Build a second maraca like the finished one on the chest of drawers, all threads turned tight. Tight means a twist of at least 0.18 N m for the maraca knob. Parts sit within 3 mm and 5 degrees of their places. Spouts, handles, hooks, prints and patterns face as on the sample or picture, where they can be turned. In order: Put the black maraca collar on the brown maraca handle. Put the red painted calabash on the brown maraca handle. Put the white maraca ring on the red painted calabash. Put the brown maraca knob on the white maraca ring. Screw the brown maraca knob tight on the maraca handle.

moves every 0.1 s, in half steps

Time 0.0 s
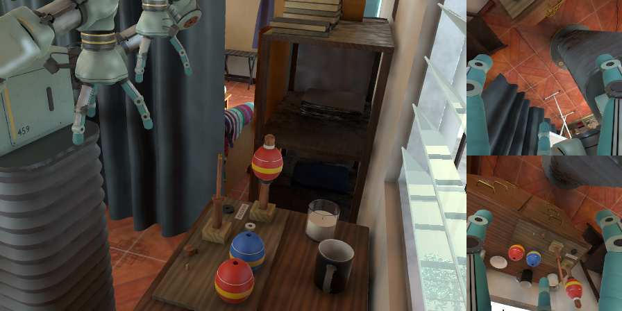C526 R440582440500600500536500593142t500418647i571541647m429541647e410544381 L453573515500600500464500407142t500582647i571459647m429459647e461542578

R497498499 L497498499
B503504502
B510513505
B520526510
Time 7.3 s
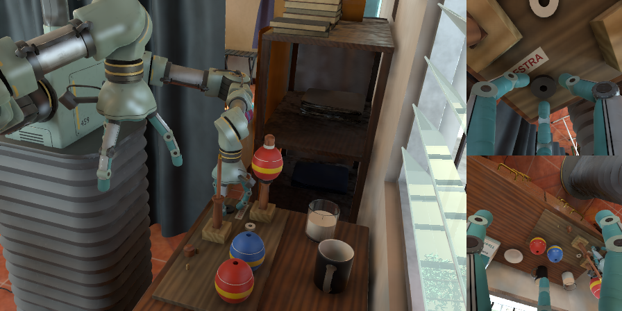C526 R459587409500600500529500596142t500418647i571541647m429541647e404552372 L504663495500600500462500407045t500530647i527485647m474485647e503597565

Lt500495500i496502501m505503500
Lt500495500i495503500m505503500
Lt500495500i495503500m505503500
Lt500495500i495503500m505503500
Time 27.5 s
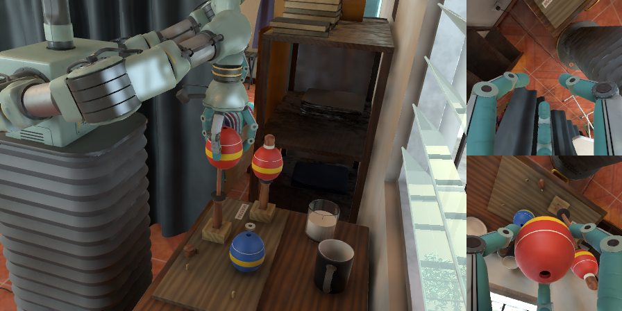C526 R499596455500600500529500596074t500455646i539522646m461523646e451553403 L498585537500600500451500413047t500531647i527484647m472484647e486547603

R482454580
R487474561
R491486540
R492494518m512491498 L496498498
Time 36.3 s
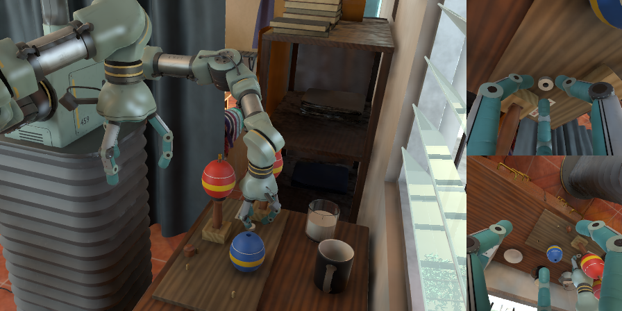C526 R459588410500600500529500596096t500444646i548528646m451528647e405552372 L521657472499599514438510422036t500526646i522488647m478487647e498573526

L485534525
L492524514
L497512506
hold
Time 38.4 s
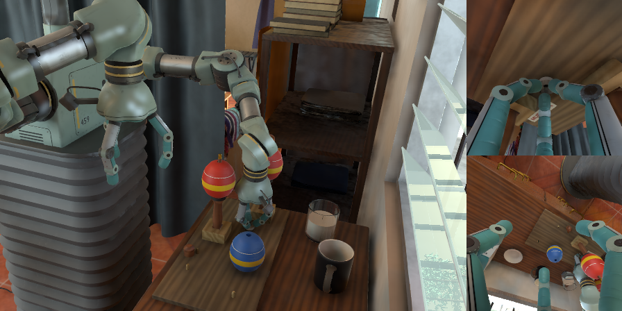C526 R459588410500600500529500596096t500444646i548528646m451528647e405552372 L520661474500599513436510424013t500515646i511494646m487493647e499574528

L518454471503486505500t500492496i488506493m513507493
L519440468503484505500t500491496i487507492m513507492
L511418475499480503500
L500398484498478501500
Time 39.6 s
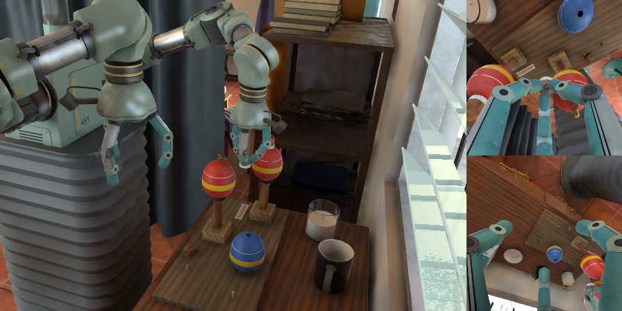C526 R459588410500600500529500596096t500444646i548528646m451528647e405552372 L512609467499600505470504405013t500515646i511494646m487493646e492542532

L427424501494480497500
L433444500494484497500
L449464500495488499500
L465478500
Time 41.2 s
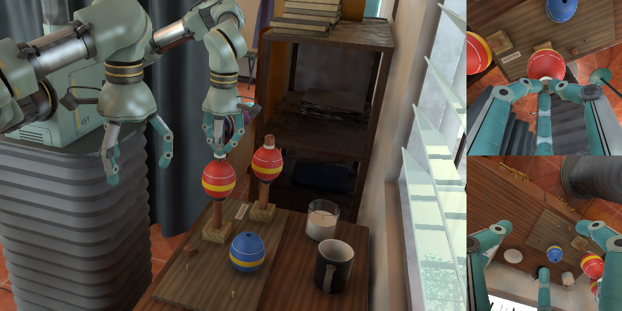C526 R459588410500600500529500596096t500444646i548528646m451528647e405552372 L498606467500600500483500402013t500515646i511494646m487493646e491538537

L498522504
L498518504
L499510503
L499502503
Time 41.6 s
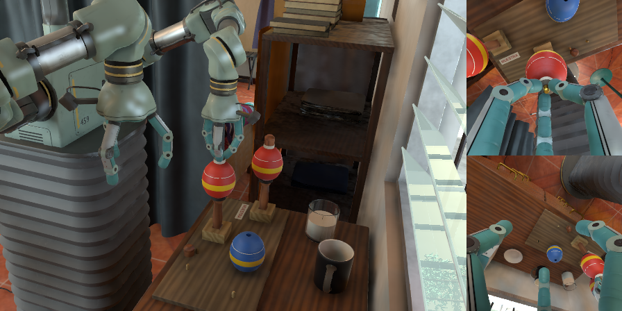C526 R459588410500600500529500596096t500444646i548528646m451528647e405552372 L498609467500600500482500402013t500516646i511494646m487493646e492539537

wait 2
Lt500493496i490505493m511506493
L498498504500498500500t500500498i498500497m503501497
Lt500508500i509494500m493495500
L498496504500500500500t500511501i512492501m490493501
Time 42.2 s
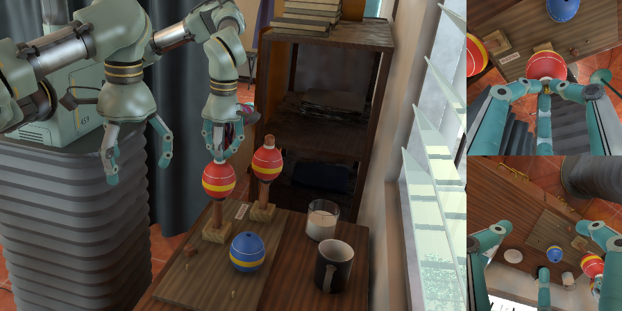C526 R459588410500600500529500596096t500444646i548528646m451528647e405552372 L498609467500600500483500401015t500517645i512493644m487493645e492539537

L498488504t500511502i513492502m489493502
L498476501t500505501i507496501m494496501
L493462488
L487458470500498500500
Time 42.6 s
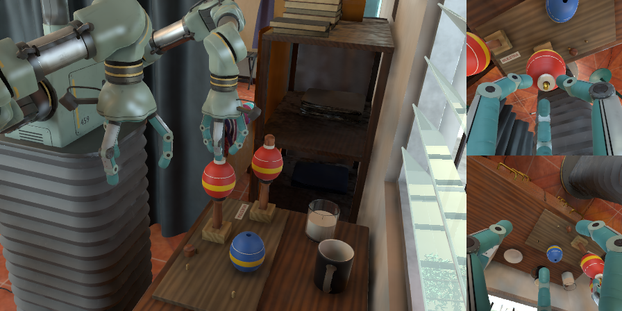C526 R459588410500600500529500596096t500444646i548528646m451528647e405552372 L497606466500600500483500401038t500527647i523486646m477486647e491538536

L474486443502492499500
L465524423501486497500
R498498501 L458562416501482497500
L458582425502478499500
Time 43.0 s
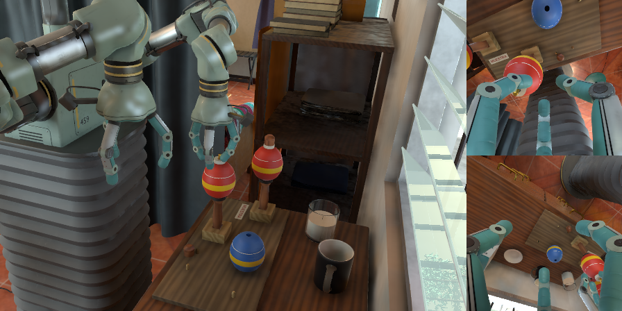C526 R459588410500600500529500596096t500444646i548528646m451528647e404552372 L492608453501600501490501400038t500527647i523486646m477486647e487540523

L458594439502474499500
L457598451500470500500
L460600463499466498500
L464602474499464498500
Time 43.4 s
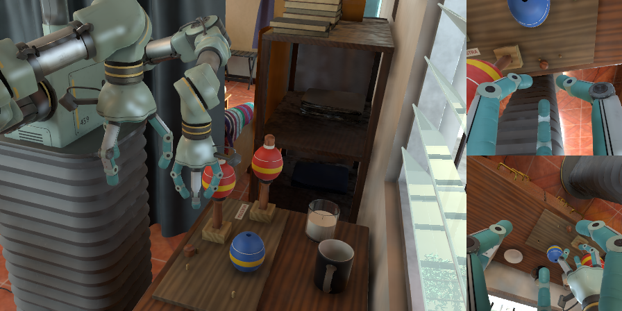C526 R459588410500600500529500596096t500444646i548528646m451528647e405552372 L485627442501600502509502400038t500527647i523486646m477486647e485552510

L471596489497462499500
L479588503497460499500
L490572522497460499500
L499560533497462499500
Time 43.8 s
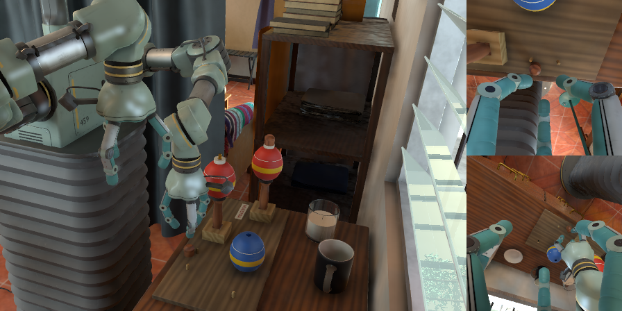C526 R459588410500600500529500596096t500444646i548528646m451528647e405552372 L480644441501600502534501406038t500527647i523486646m477486647e487563507

L503540533496470500500
L502526527498478501500
L500510516
L498502508500496500500
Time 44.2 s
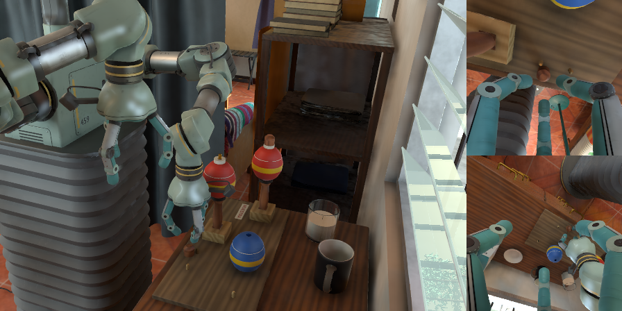C526 R459588410500600500529500596096t500444646i548528646m451528647e405552372 L481650446500600501548500412038t500527647i523486646m477486647e490566511

hold
hold
hold
L499504503
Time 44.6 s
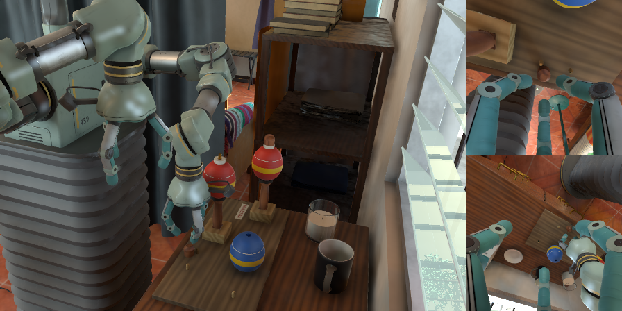C526 R459588410500600500529500596096t500444646i548528646m451528647e405552372 L481650446500600500548500412038t500527647i523486646m477486647e490566512

L498514504500498500500
L498530504
L498540504498496501500
L498544504
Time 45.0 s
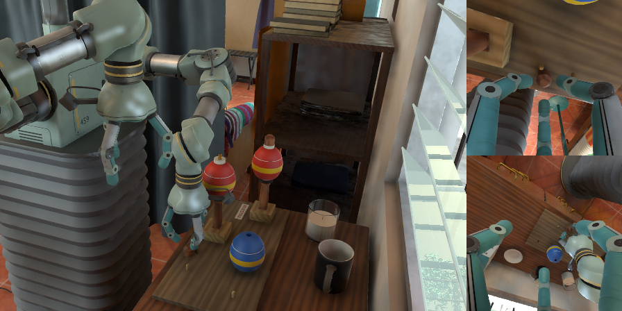C526 R459588410500600500529500596096t500444646i548528646m451528647e405552372 L481657446500600500550500413038t500527647i523486646m477486647e490570511

L499540505
L500530504
L499520503
hold
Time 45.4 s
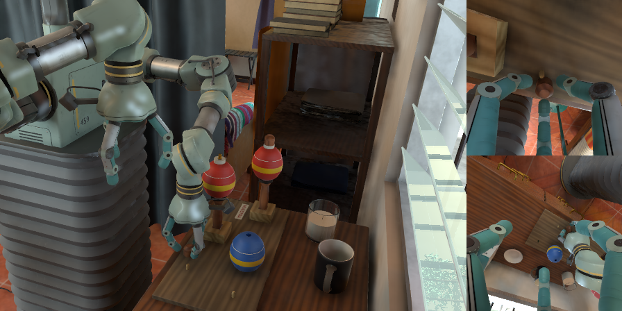C526 R459588410500600500529500596096t500444646i548528646m451528647e405552372 L481662446500600500550500413038t500527647i523486646m477486647e491575511

L497502502
hold
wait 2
Lt500496500i497502500m504502500
Lt500489500i490506500m510506500
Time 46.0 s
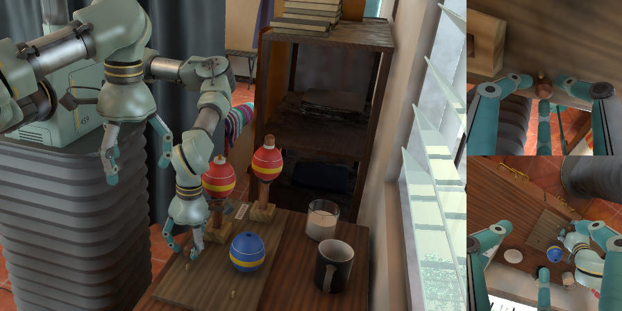C526 R459588410500600500529500596096t500444646i548528646m451528647e405552372 L481663446500600500550500413037t500526647i523487646m477486647e491575510

Lt500496499i496502499m505503498
Lt500498500i498501500m502502500
Lt500499500i499500500m501501500
Lt500494499i493504498m507504498
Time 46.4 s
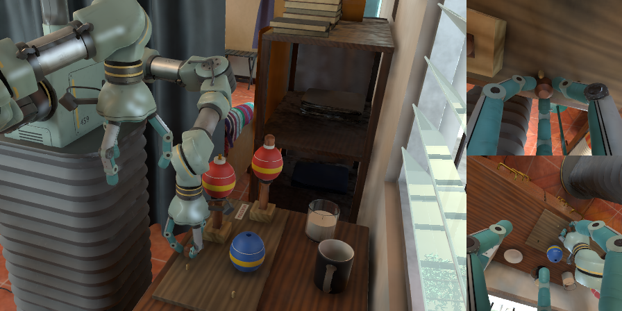C526 R459588410500600500529500596096t500444646i548528646m451528647e405552372 L481663446500600500550500413026t500521647i518489646m482490647e491575510

Lt500490497i488507495m512507495
Lt500489495i486508493m514508493
L499496503
L499488503
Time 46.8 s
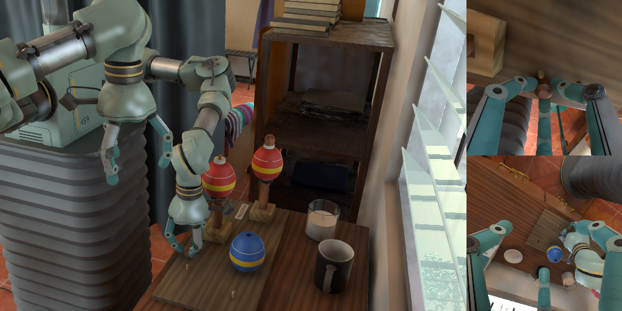C526 R459588410500600500529500596096t500444646i548528646m451528647e405552372 L481663446500600500550500413021t500518646i516490646m484491646e491575511

L498480504
L494468501502496499500
L490458499502492499500
L486438496502484496500
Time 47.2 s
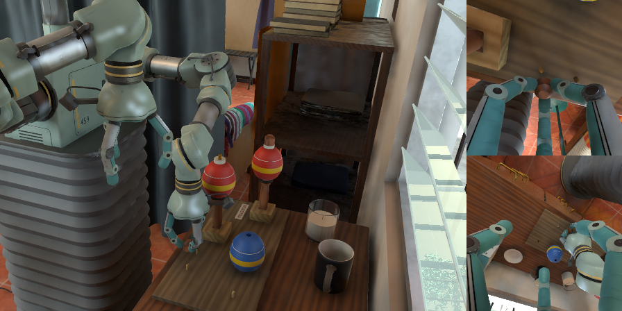C526 R459588410500600500529500596096t500444646i548528646m451528647e405552372 L481658446500600501552500414021t500518646i516490646m484491646e490571510

L485424497502476496500
L488408503504466495500
L492402509502460496500
L498402517501458497500
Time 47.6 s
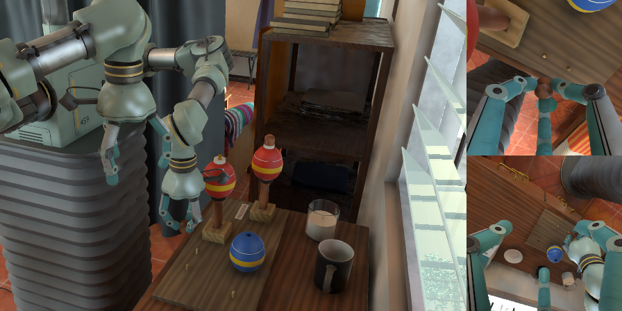C526 R459588410500600500529500596096t500444646i548528646m451528647e405552372 L478642446503600503568500426021t500518646i516490646m484491646e488560510

L504406523499458498500
L512408528500456500500
L521406532498456501500
L527404535498456501500
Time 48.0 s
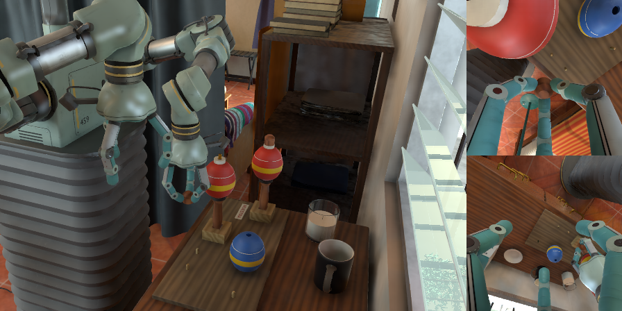C526 R459588410500600500529500596096t500444646i548528646m451528647e405552372 L481625450502600503585499448021t500518646i516490646m484491646e488549517

L533402541498458501500
L541400546498458501500
L549402552497458502500
L554416554497462502500
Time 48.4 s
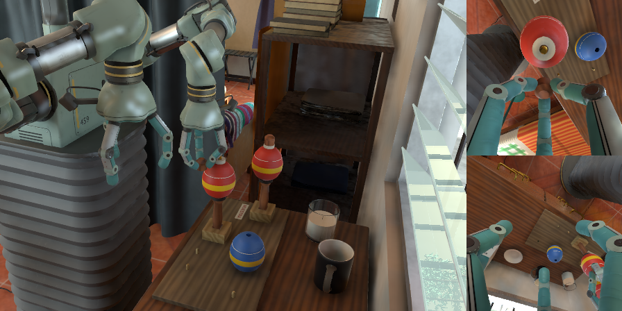C526 R459588410500600500529500596096t500444646i548528646m451528647e405552372 L488607458501600502596499474021t500518646i516490646m484491646e488539527

L552436553497468502500
L540458541498476501500
L526474529500476500500
L514488515500446500500
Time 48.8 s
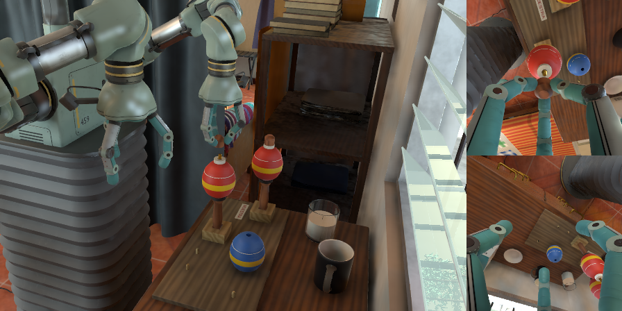C526 R459588410500600500529500596096t500444646i548528646m451528647e405552372 L497598466500600500600500492021t500518646i516490646m484491646e489534536

L504494507500408500500
L498498504500380500500
L498498504502372499500
L498498504500372500500
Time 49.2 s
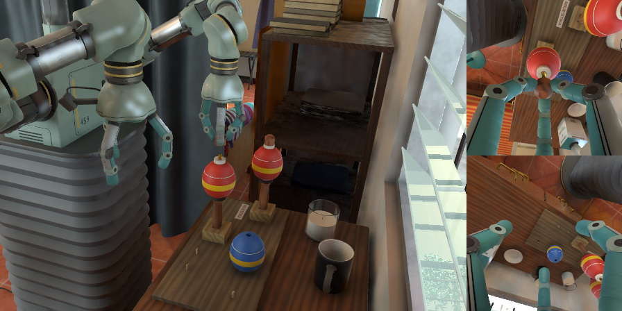C526 R459588410500600500529500596096t500444646i548528646m451528647e404552372 L497598466500600500583500556021t500518646i516490646m484491646e489534536

L498498504500378500500
L498498504500418500500
L498498504500460500500
hold
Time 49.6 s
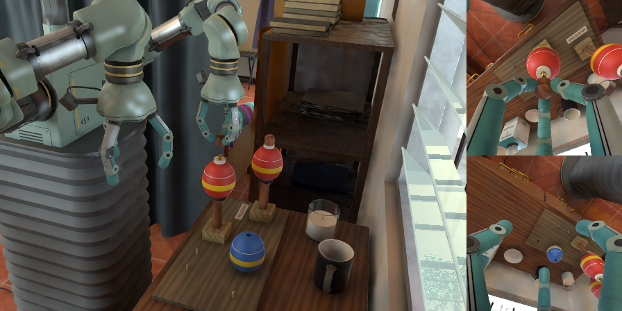C526 R459588410500600500529500596096t500444646i548528646m451528647e405552372 L497598466500600501539500592021t500518646i516490646m484491646e489534536

Li488508493m514506493
hold
hold
L499506503
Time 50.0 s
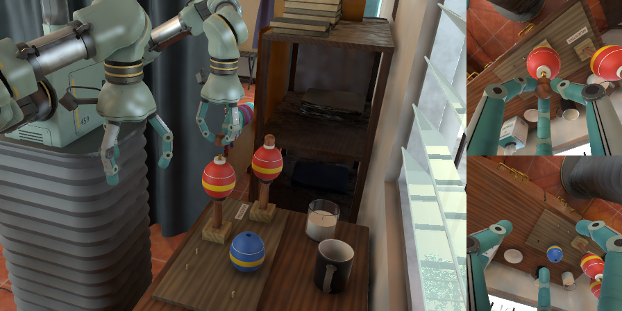C526 R459588410500600500529500596096t500444646i548528646m451528647e405552372 L497598466500600500539500592021t500518646i517491646m485490646e489534536

L499516503
L499526503
L498530504
L498528504
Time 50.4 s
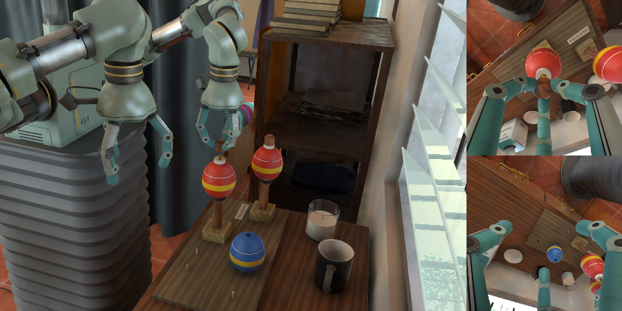C526 R459588410500600500529500596096t500444646i548528646m451528647e405552372 L497602466500600500539500592021t500518646i517491646m485490646e490536536

L498522504
L498516504
L498514504i487507493m513508493
hold
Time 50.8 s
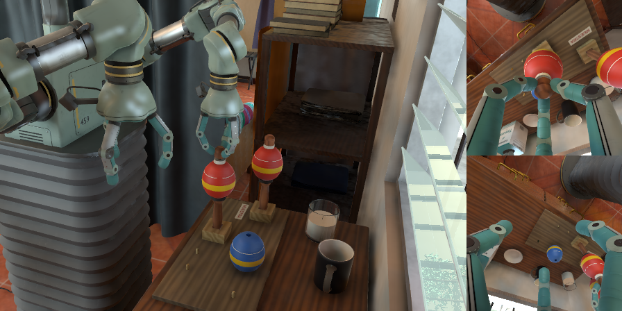C526 R459588410500600500529500596096t500444646i548528646m451528647e405552372 L497606466500600500539500592021t500518646i517491646m485491646e491538536

L499502503
hold
L499502503
hold
L498502504500508500500
L498502504500546500500
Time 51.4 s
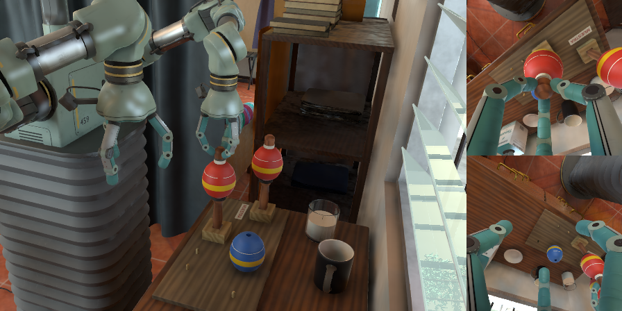C526 R459588410500600500529500596096t500444646i548528646m451528647e405552372 L497606466500600500540500592021t500518646i516491646m485491646e491538536

L498502501500590500500
L498502501500620500500
L498502501500630500500
L497502502500632500500
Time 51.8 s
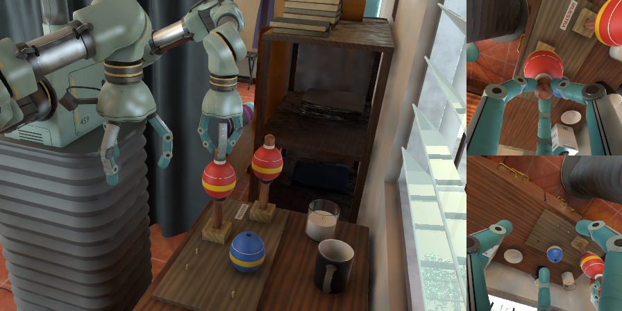C526 R459588410500600500529500596096t500444646i548528646m451528647e405552372 L497606466500600500588500548020t500518646i516490645m484492646e491539536

L497502502500632500500
L495502503500632500500
L495502503500632500500
L497502502500632500500
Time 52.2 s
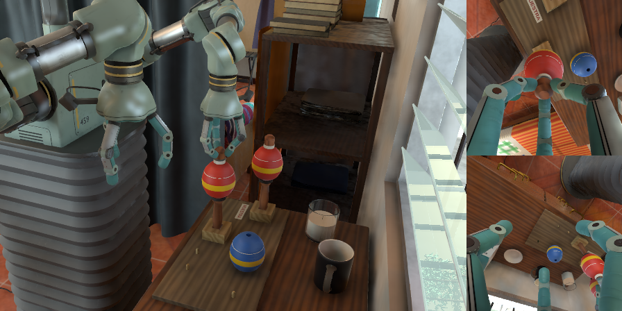C526 R459588410500600500529500596096t500444646i548528646m451528647e405552372 L497606466500600500594500467020t500518646i516490645m484492646e491539536

L498500504500630500500
L498500504500630500500
L496500505500632500500
L496502505500632500500
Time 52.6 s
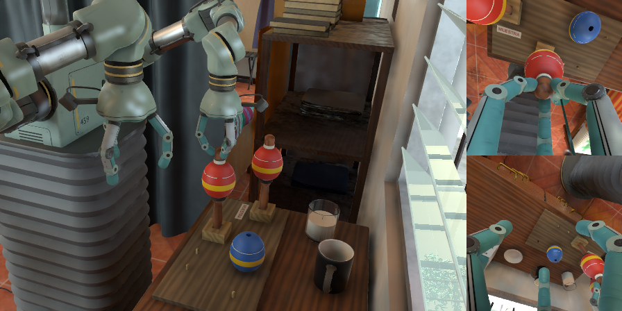C526 R459588410500600500529500596096t500444646i548528646m451528647e405552372 L497606466500600500539500408020t500518646i516490645m484492646e491539536

L496500505500632500500i488508494m514506493
L498500504500632500500
L498500504500632500500
L498500504500632500500
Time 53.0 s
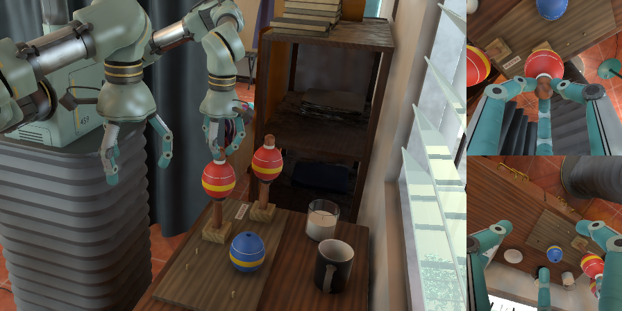C526 R459588410500600500529500596096t500444646i548528646m451528647e405552372 L497606466500600500457500410021t500518646i516490646m484491646e492539536

L499500505500630500500
L499500505500630500500
L499500505500632500500
L498500504500632500500
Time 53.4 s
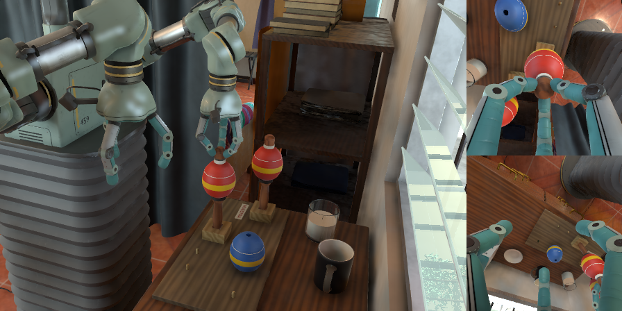C526 R459588410500600500529500596096t500444646i548528646m451528647e405552372 L497606466500600500404500471021t500518646i516490646m484491646e492539537

L499500503500632500500
L499500503500632500500
L499500503500624500500
L499500503500586500500
